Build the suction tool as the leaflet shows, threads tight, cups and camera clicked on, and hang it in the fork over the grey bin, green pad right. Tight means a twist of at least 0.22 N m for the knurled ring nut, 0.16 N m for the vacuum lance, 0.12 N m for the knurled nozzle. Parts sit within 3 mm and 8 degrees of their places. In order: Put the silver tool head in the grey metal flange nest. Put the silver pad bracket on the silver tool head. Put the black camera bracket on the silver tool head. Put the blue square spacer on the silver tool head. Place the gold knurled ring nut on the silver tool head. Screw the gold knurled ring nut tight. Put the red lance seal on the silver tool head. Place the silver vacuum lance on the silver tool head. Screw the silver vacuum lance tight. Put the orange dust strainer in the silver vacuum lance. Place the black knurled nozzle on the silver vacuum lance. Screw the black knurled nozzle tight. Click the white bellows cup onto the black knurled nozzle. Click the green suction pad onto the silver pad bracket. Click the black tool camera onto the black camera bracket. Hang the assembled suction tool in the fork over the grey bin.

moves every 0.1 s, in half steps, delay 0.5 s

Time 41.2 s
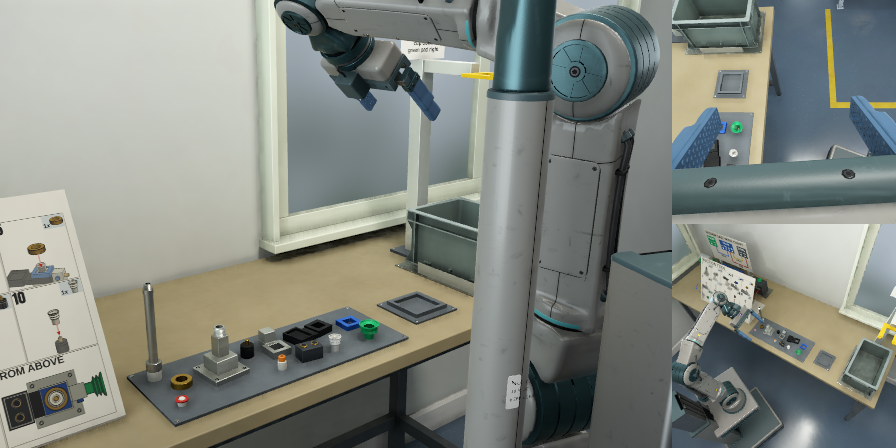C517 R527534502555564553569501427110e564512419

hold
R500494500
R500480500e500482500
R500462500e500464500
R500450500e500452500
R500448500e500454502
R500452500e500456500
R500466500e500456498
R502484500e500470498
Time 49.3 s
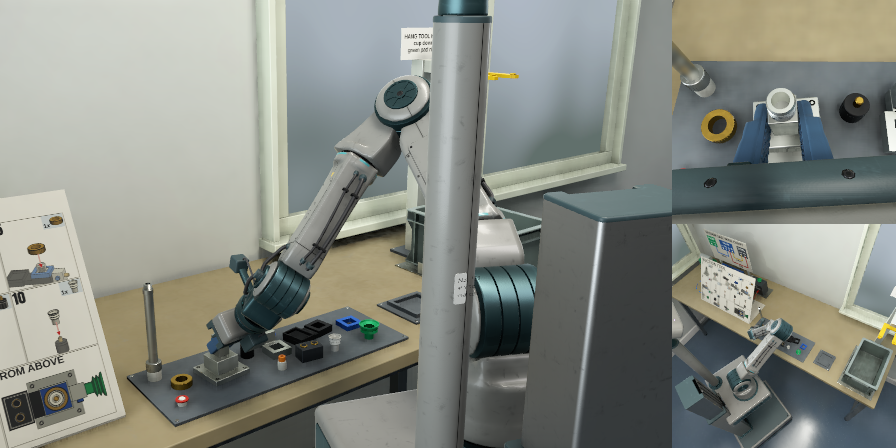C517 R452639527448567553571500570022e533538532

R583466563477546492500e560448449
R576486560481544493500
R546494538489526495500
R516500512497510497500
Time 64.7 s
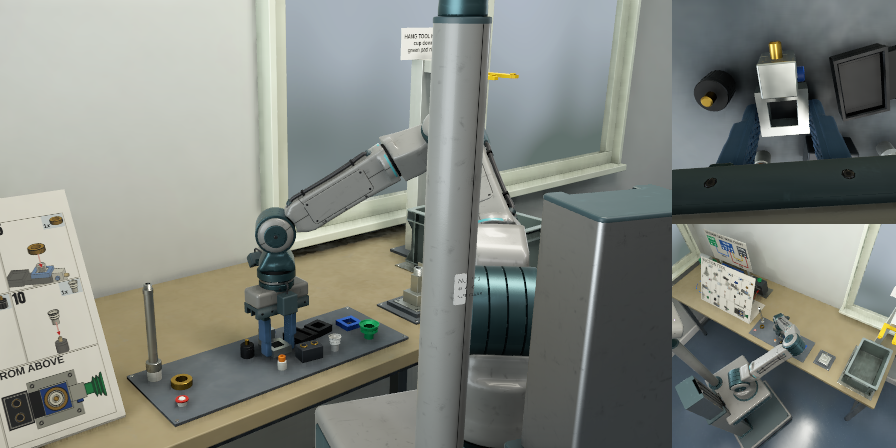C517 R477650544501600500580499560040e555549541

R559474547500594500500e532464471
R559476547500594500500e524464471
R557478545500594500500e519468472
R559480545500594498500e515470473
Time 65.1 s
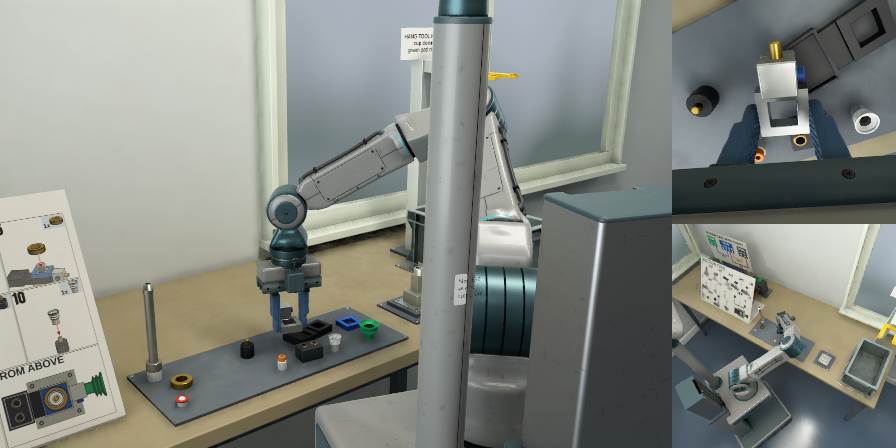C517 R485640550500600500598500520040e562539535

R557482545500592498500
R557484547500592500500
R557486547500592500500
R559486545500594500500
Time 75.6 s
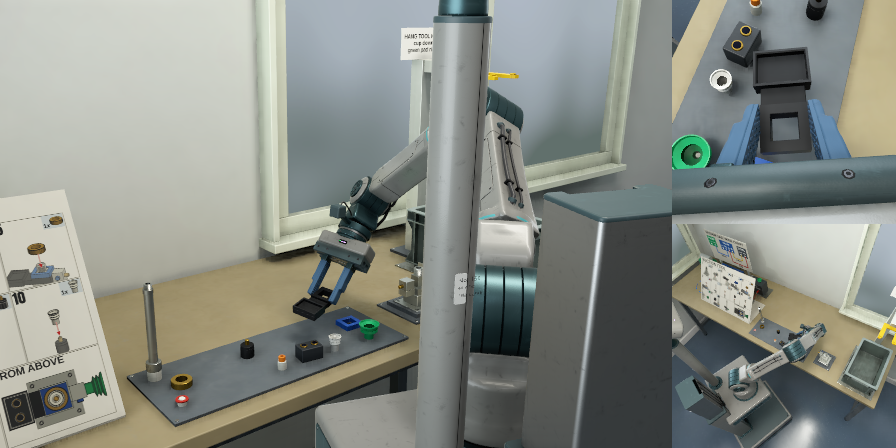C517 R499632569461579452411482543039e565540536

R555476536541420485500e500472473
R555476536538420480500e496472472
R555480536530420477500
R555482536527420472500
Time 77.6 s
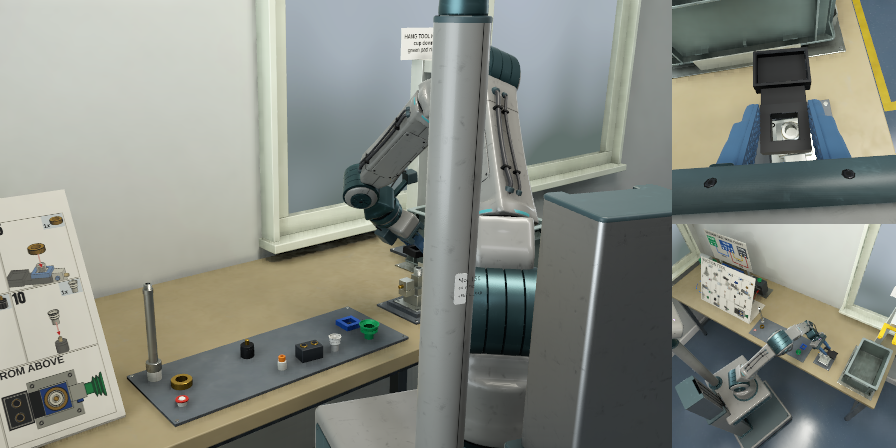C517 R550623602559566546561501421039e558526525

hold
R500504500
R500508498
R502512500
R502512500
R500512500e506508508
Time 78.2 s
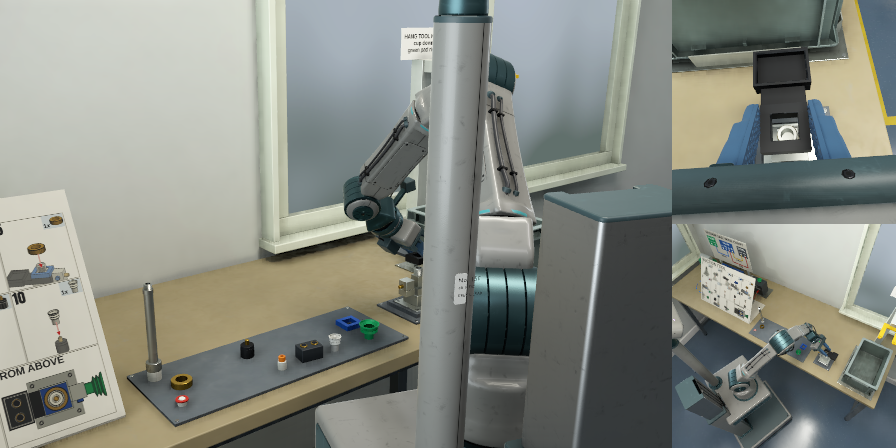C517 R551625602560566547562499422039e557527526

R498510500
R500512500
R500516500
R500524500
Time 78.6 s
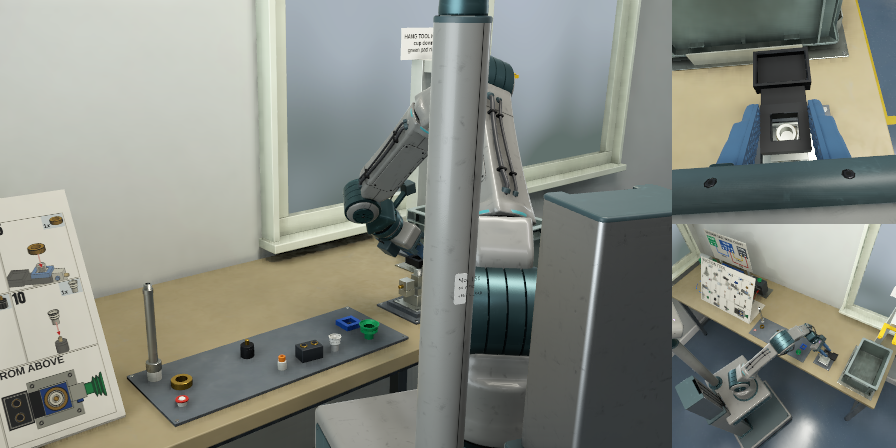C517 R551627603560566546562499421039e557528527

R500528498
R500530500
R500530500
R500528500
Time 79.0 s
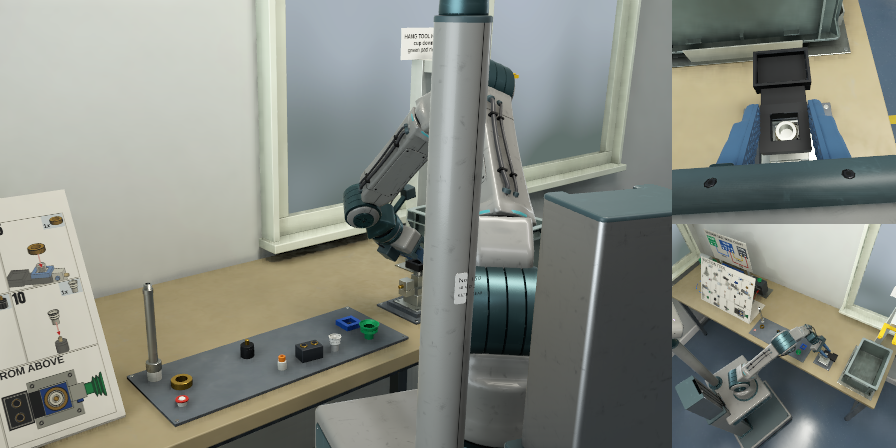C517 R551629603560566546562499421039e558530528

R500522500
hold
hold
hold
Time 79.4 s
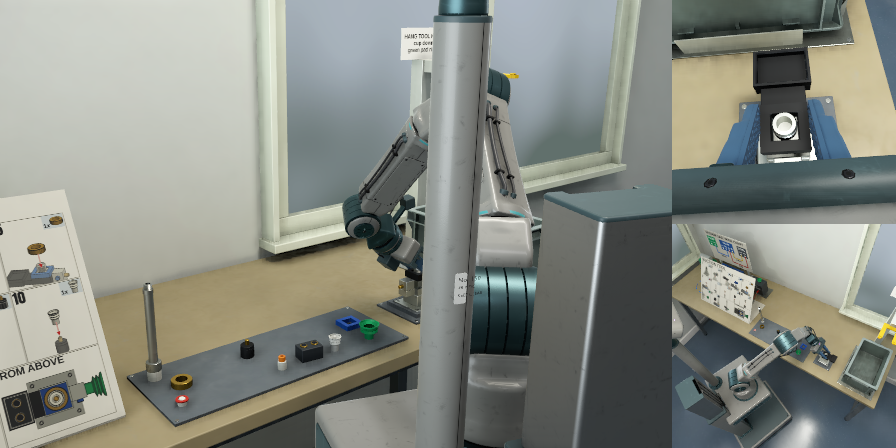C517 R551635602560566546562499421039e557533531

R500500500500500502514
R500500500500500502513
hold
hold
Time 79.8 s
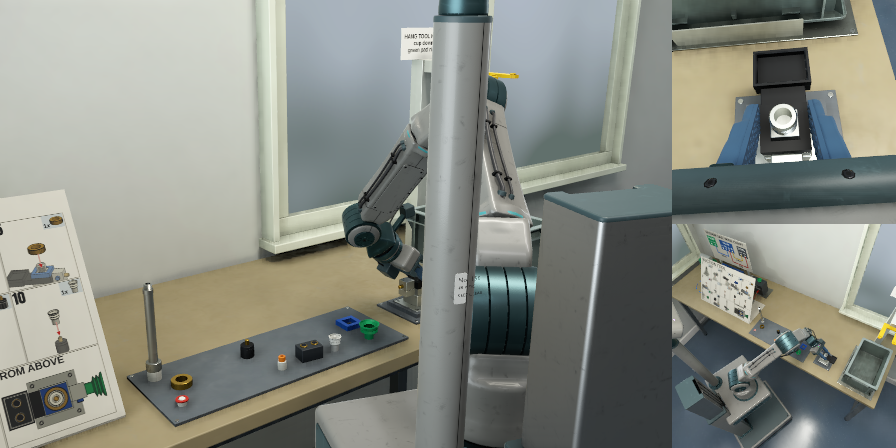C517 R551638603560566547562499421039e556534533

hold
hold
R499494498
R493484494
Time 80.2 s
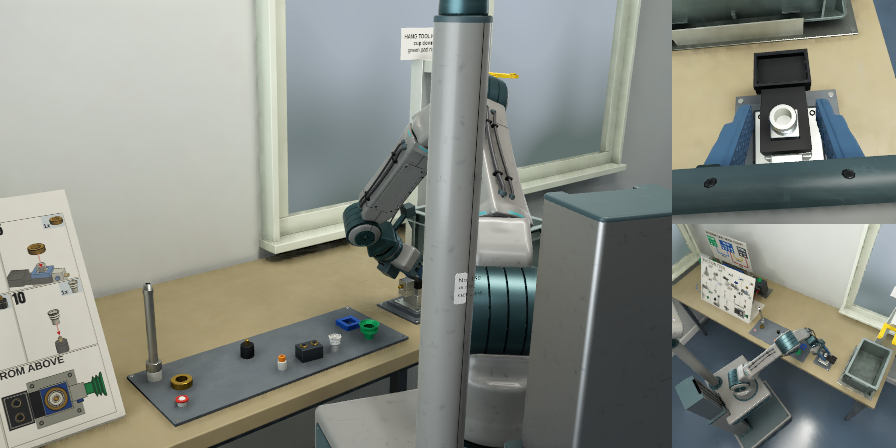C517 R551638602559566546562500422052e557534532

R486468488
R479456485500500498497
R461448472e490470473
R444450460500502500500
R422464446
R410484437500502500500
R403504433500502500500
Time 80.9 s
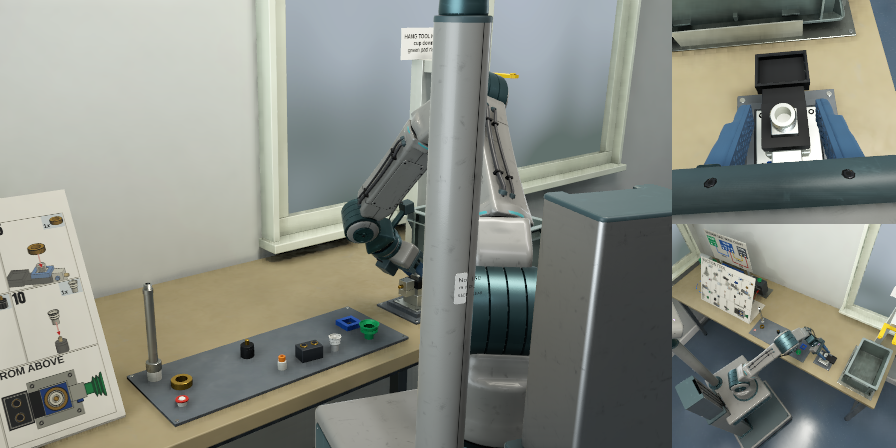C517 R549634601559566546562500422052e556531529

R404518436500504500500e444516509
R406530436e440530516
R409540441500504498500e438538520
R424546449
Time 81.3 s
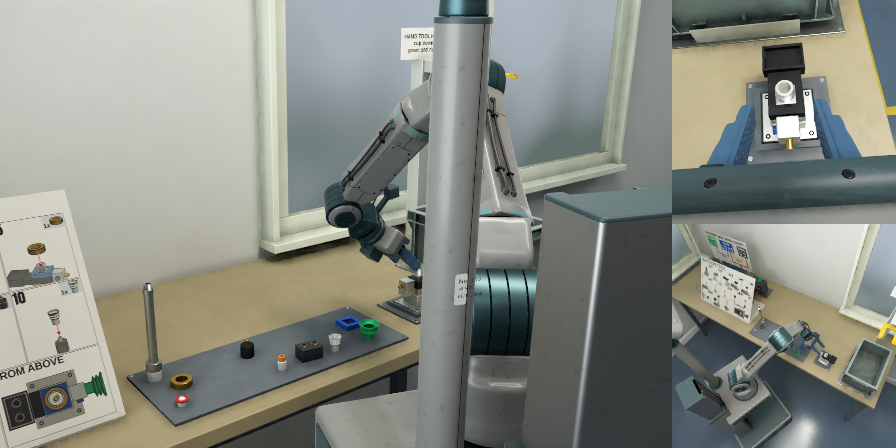C517 R537626592559566546561500421049e550526525

R443550462500502500500
R470544480
R489532493
R498516500
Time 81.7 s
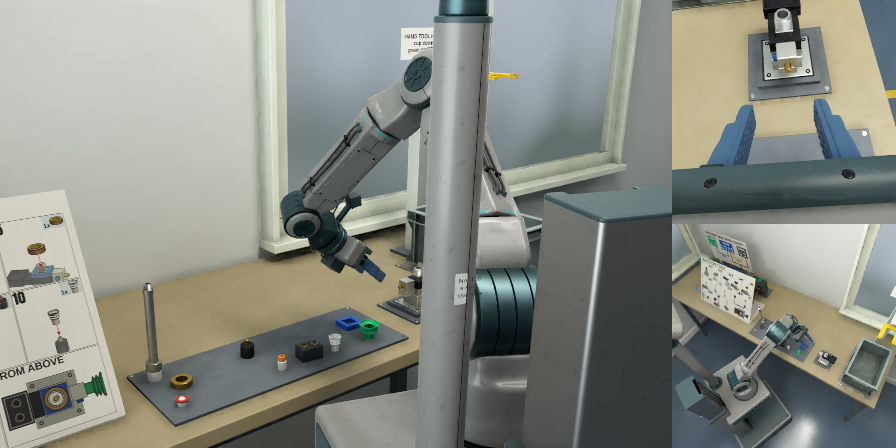C517 R518630579560566545560500420049e538531527

hold
hold
hold
R507504506
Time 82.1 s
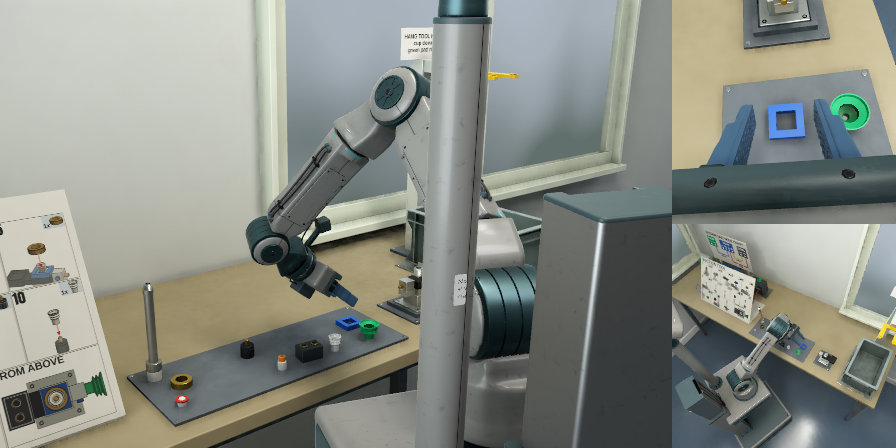C517 R508638573561565545559500419049e530537530

R514510510
R521524515498502500500
R523534516
R516540512
R507536504
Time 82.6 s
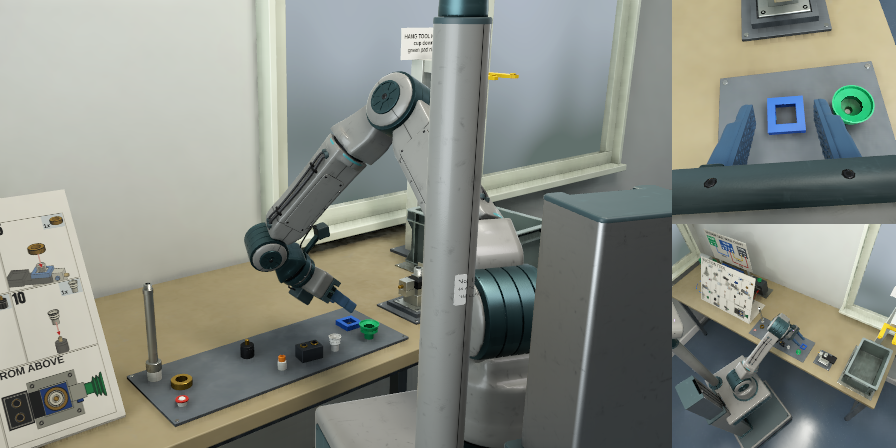C517 R508640573561565545559500419049e530538530

R500528500e499520514
R500520498
hold
hold
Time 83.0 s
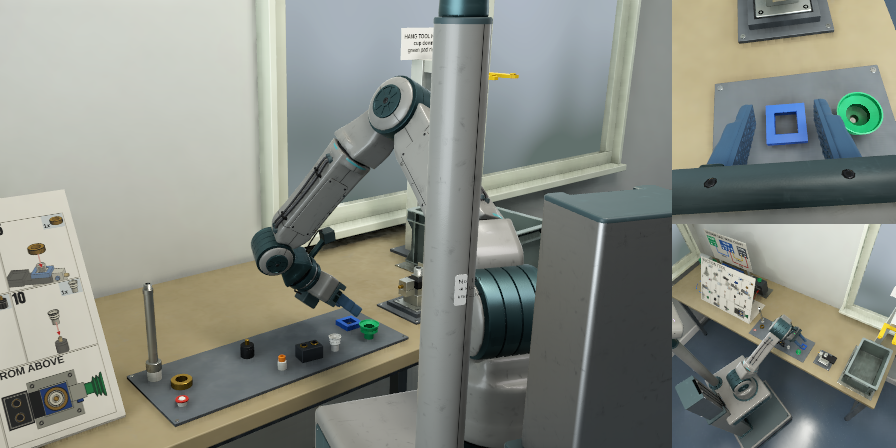C517 R512645576562566544558499419049e531541533

hold
R500500500500500500460
R500500500500500500460
R500500500500500500460
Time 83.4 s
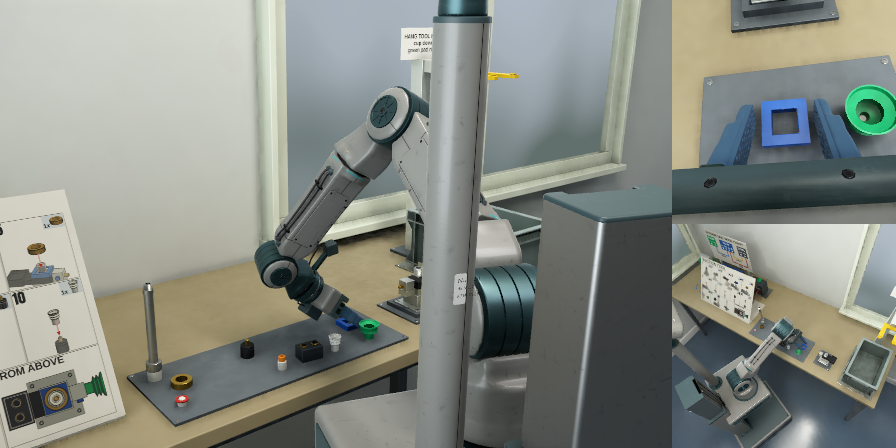C517 R512650576561566544558499419049e530544535

R500500500500500500490
R500500500500500500490
R500500500500500500490
hold
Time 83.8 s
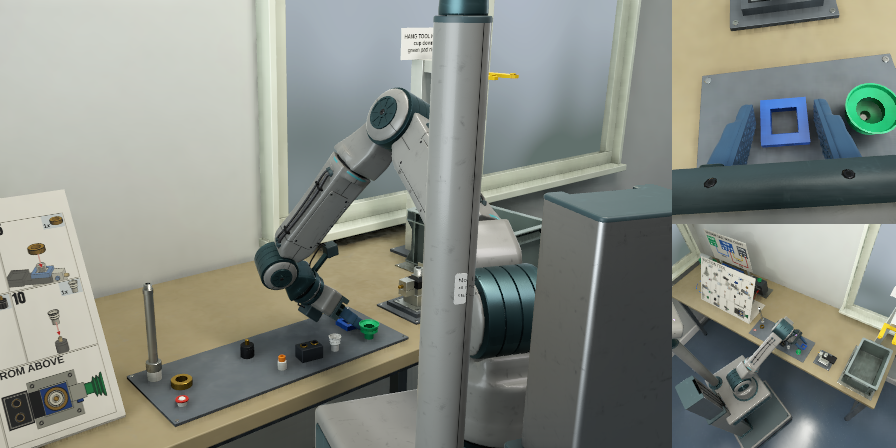C517 R512650576561566544558500419039e530544535

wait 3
R500490500
R500478500
R503460503
R509444506
R523428514
R541420524500498500500e549444469
R561424537e561446470
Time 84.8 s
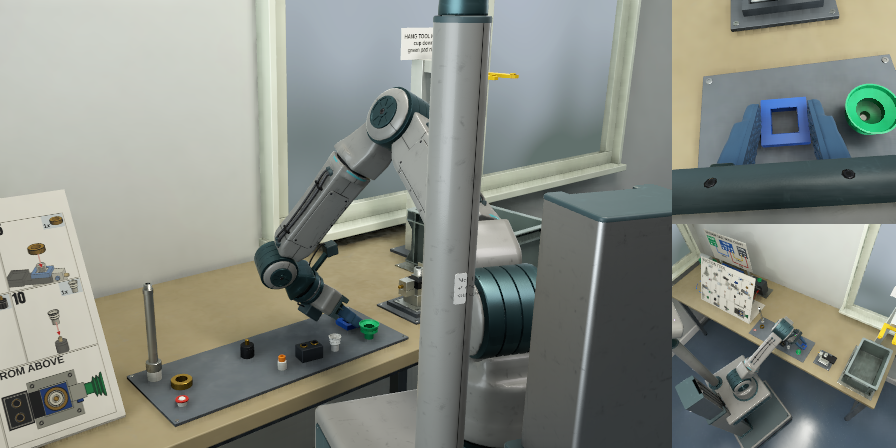C517 R512648576561566544558499419039e531543534

R573436547500496500500e562454474
R580452552e557464479
R582468553500496500500e553476484
R575486549e543490492
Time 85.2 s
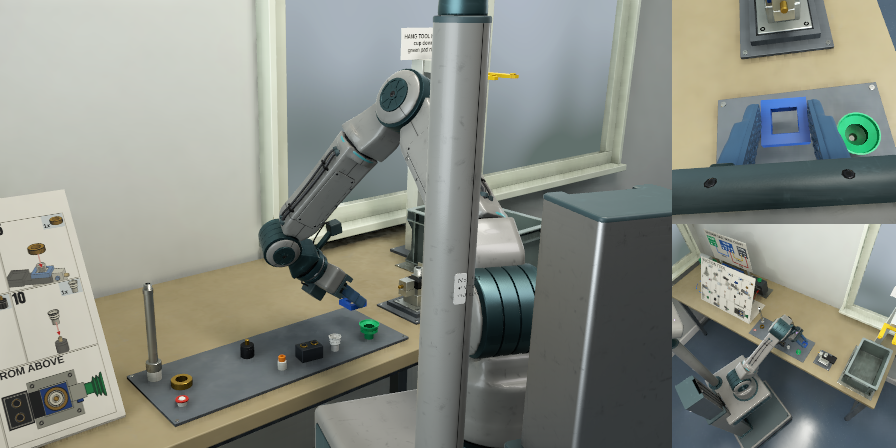C517 R516635579561566544559500419039e536533529

R562498542e533498500
R540506528e521504505
R525508516
R511506507
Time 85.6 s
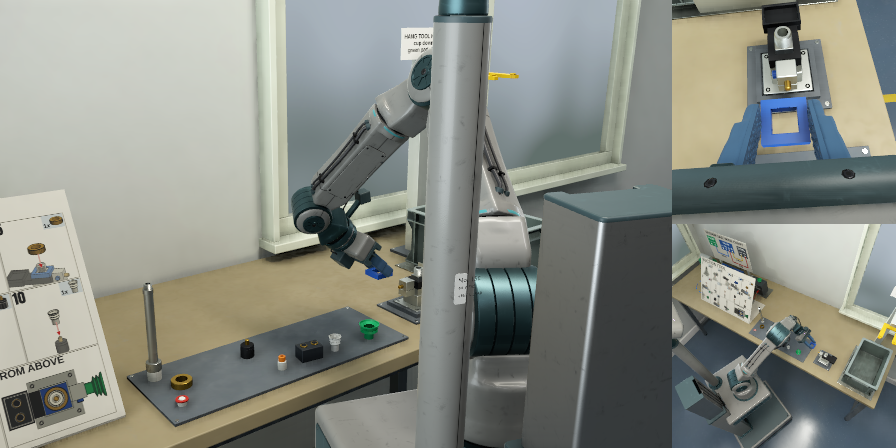C517 R532625588560566545561499421039e548526525

R503502503
hold
hold
R507500506
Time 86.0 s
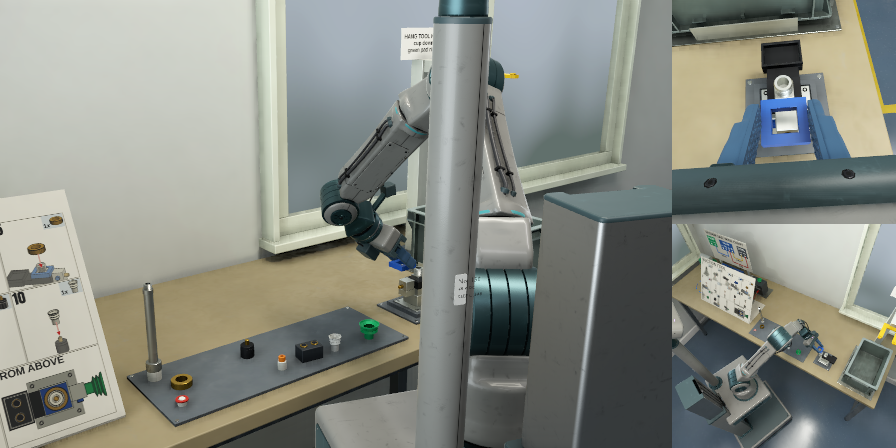C517 R541626595560566545561499421039e553526525

R516500512
R531502524
R540502530502498500500
R537504527
R524506518
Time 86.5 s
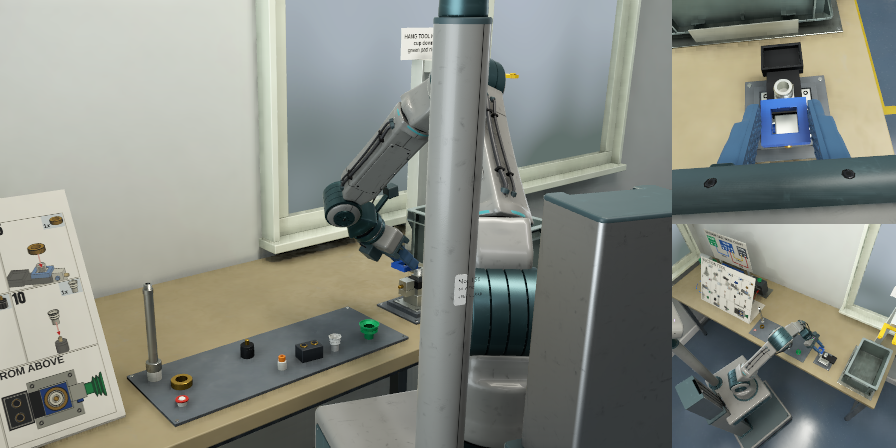C517 R541626595560566546561500421039e553527526

R510508509
R503510503
R500512500
R498518500
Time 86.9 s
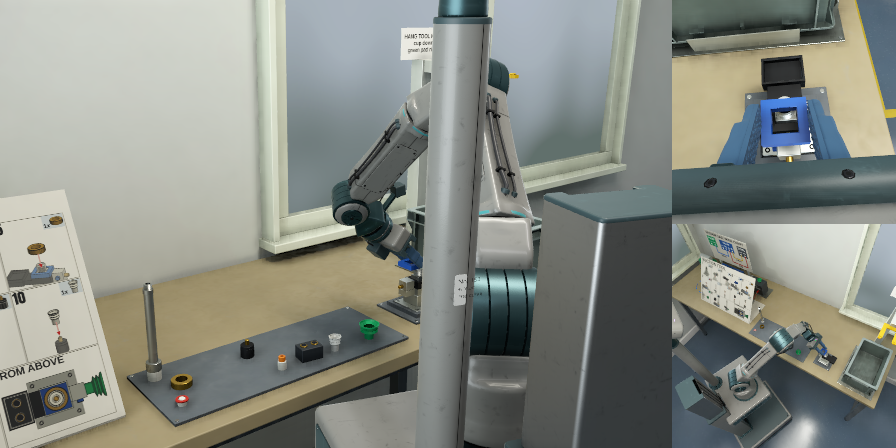C517 R548626600559566546562500421039e556527526

R500522500
R500524498
R500524498
R500522500
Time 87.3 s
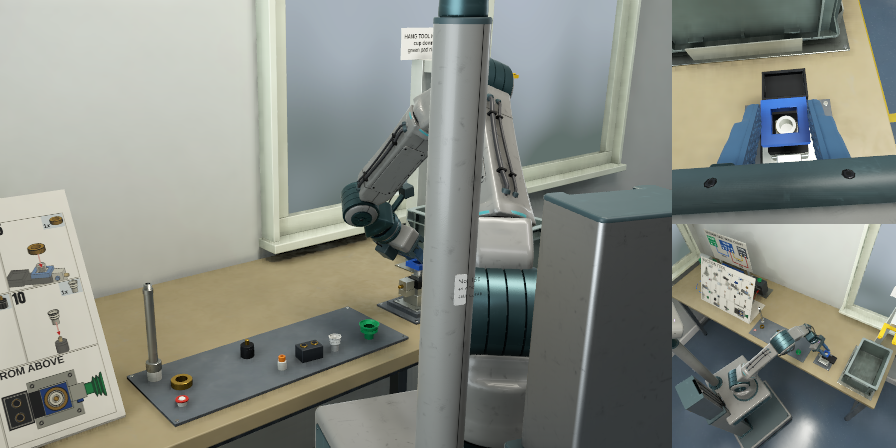C517 R550628602559566547562500421039e557529527

hold
R500504500
hold
hold
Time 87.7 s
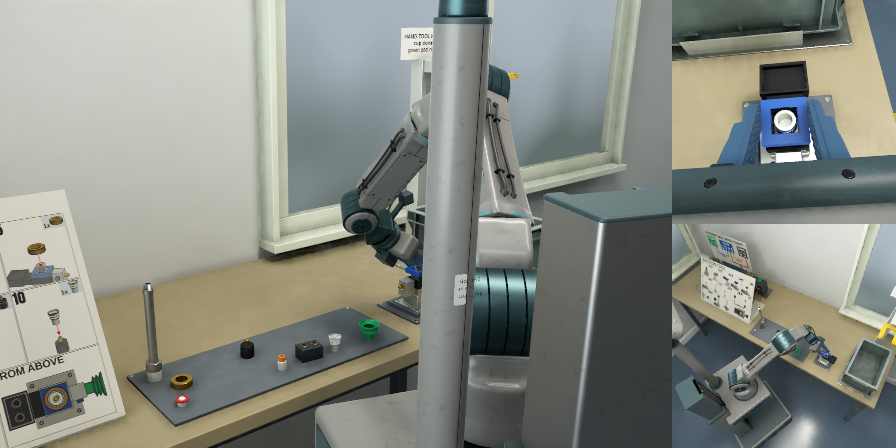C517 R550632601559566547562500421039e556531530

R500502500500500500514
R500502500500500500513
hold
hold
hold
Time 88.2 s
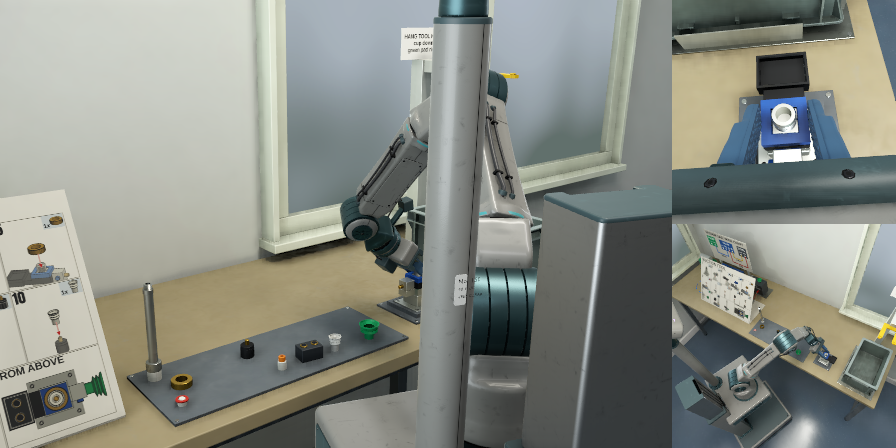C517 R550634601559566547562500421039e556532530

hold
R499494498e506498499
R495486495
R490474491
R482466488498500500500
R467462475494494501500
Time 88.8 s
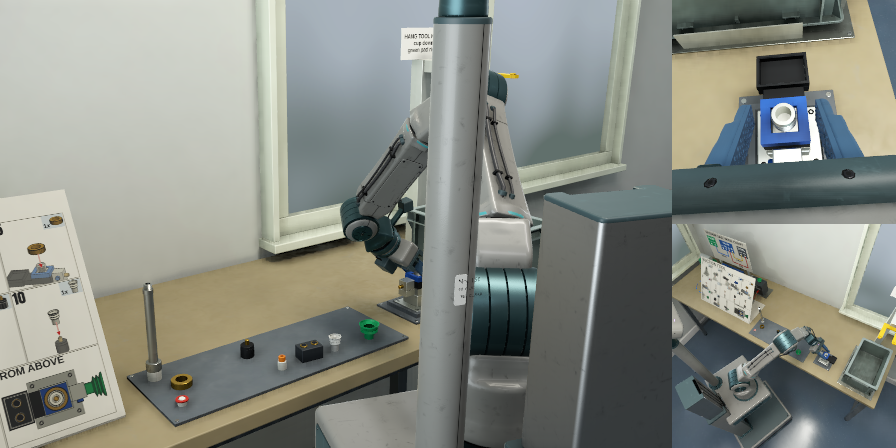C517 R550635601559566547562500421052e556532530

R452464460489486503500
R432472442484474506500
R417482428479466509500e502460457
R408492422477460511500e504464460
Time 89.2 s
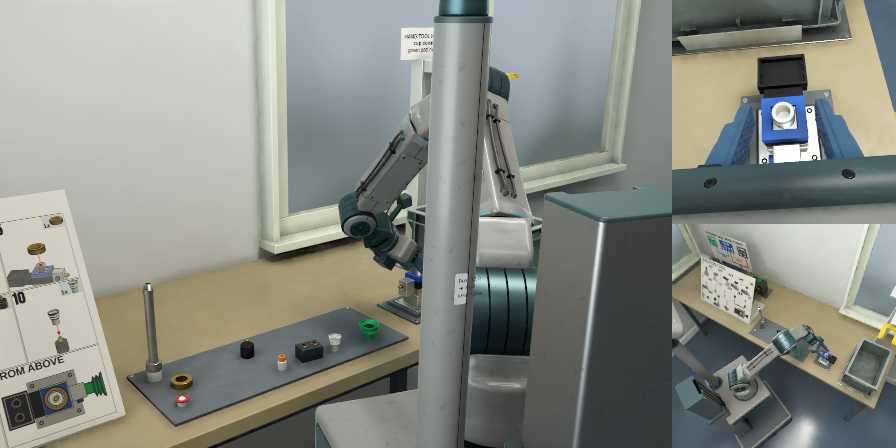C517 R548630600559566547562500421052e556529528

R406498420479456511500e501468461
R406502420481454510500e498472465
R406506420483454510500
R406508422485452511500
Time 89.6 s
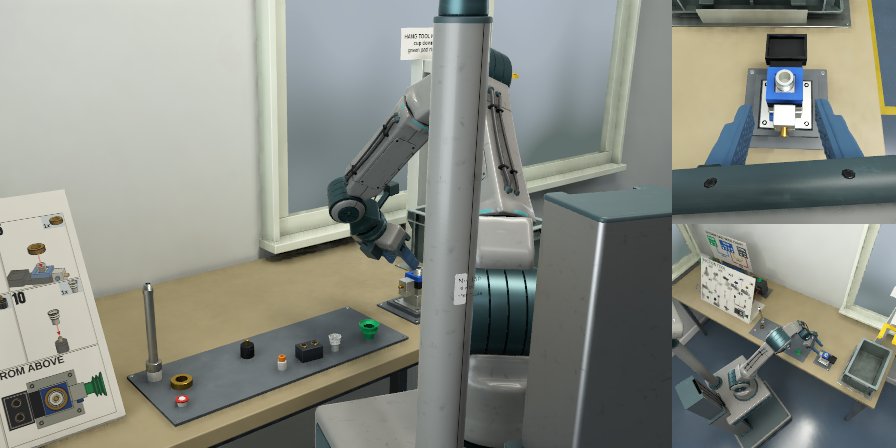C517 R535625589549573548574495432052e555522521

R406510422487450511500
R406510422491450510500
R407510424494450509500e490492489
R407512424498450510500e486498497
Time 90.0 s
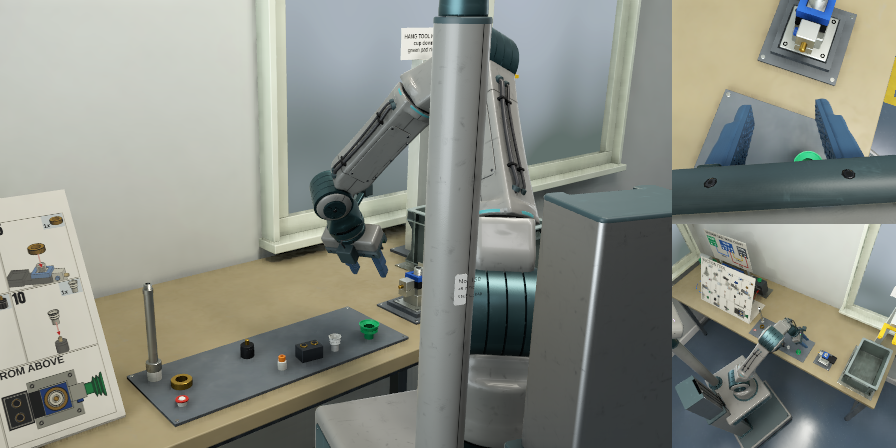C517 R517625573529582550591493459052e555516513

R407512424500450510500e483500502
R408514422502450511500e476504505
R408514422505450512500e473510510
R407514424510452511500e467518519
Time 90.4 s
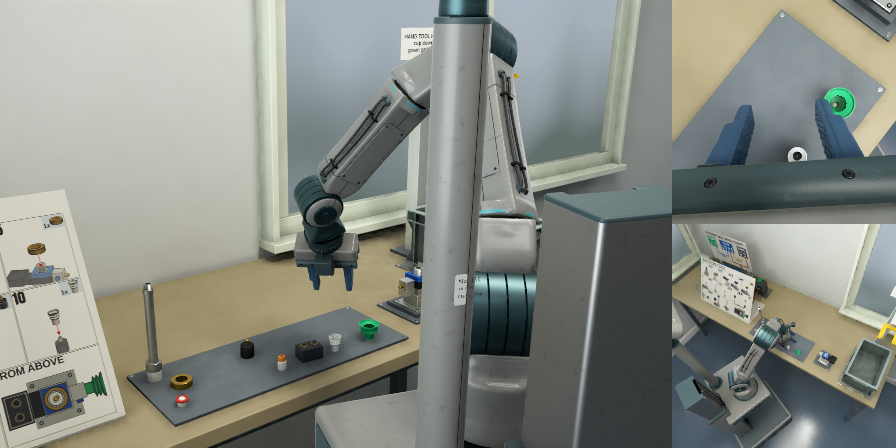C517 R498627558506586551600497492052e552513509

R407514424512452511500e460526527
R407516424514452512500e454534536
R409518426518454511500e446544543
R407520426520454511500
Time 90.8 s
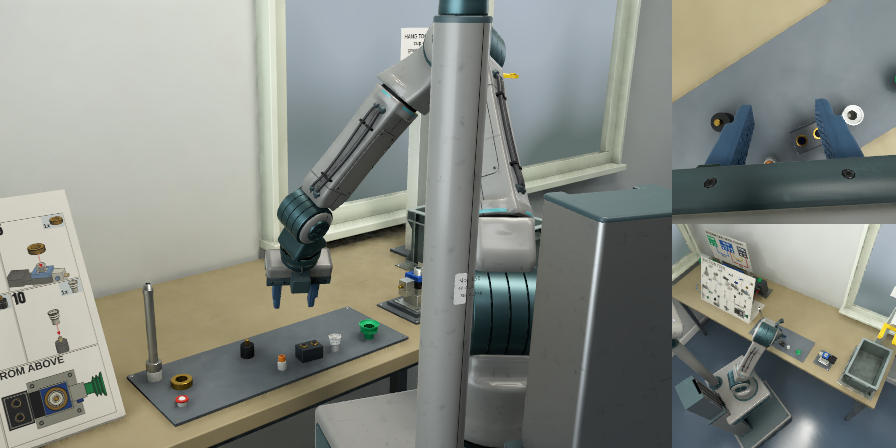C517 R480630542483585550596504527052e548514510

R408522430522456511500
R418524439520462511500
R432526451518472509500
R452522470513482505500
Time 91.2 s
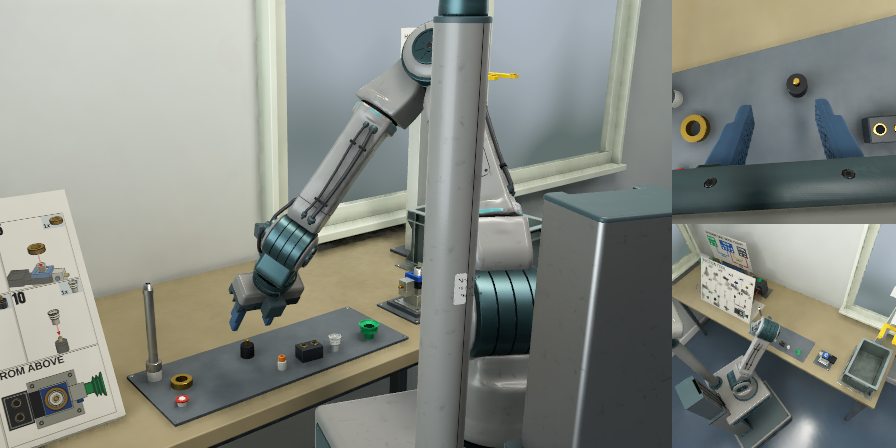C517 R463632529463579549584506554052e541518514

R473518485507490504500
R491510496503494503500
R498504500
R500500500500500500500
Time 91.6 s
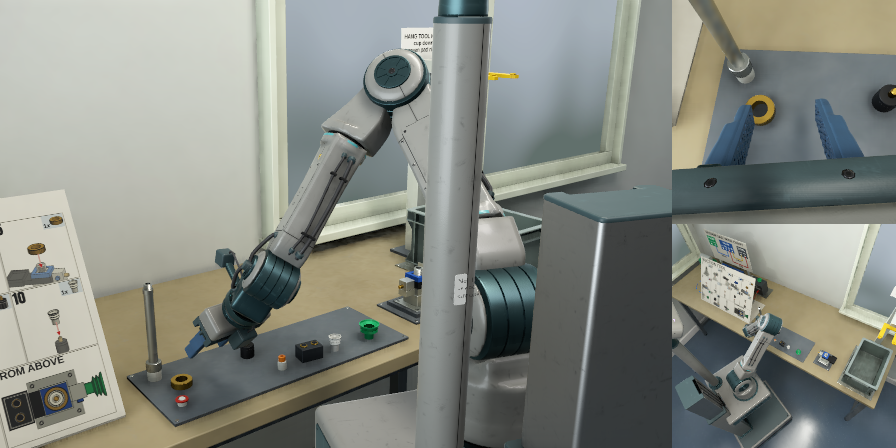C517 R445637515443568546564501577052e524531522

R500500500
hold
R497504503
R492508508
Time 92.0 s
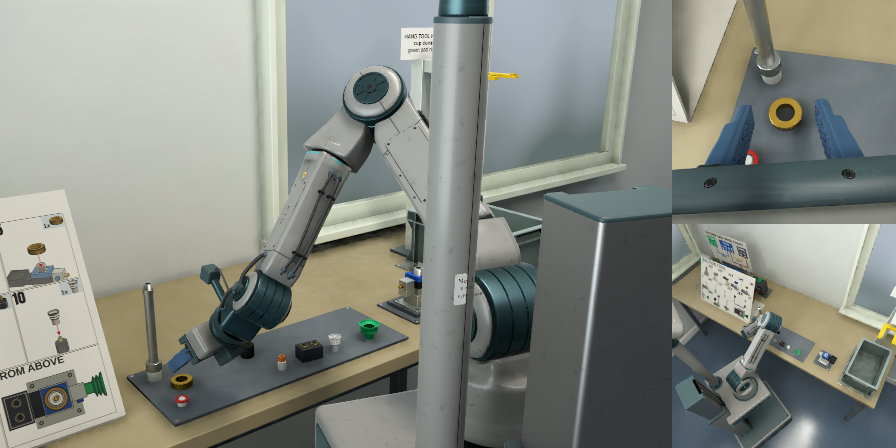C517 R441640513440565546560499580052e520535524

R485520513
R478534515
R480542514
R490538508e485542521
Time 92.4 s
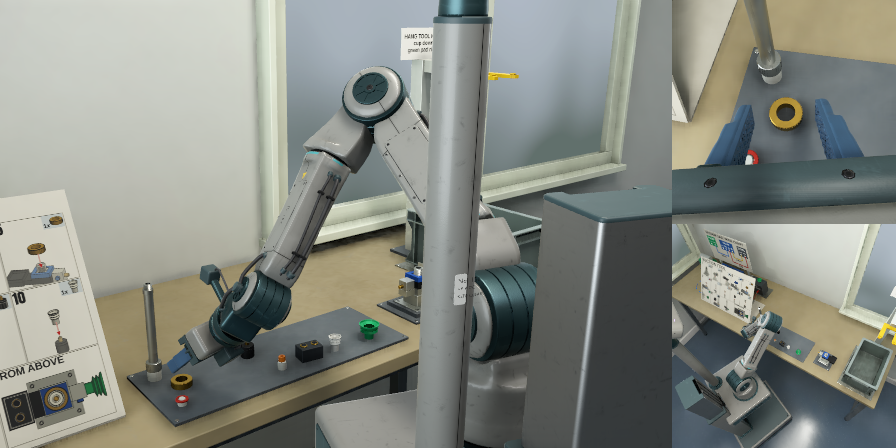C517 R441640513440565546560500580052e519536524

R500526502
R502518500
R500510500
hold
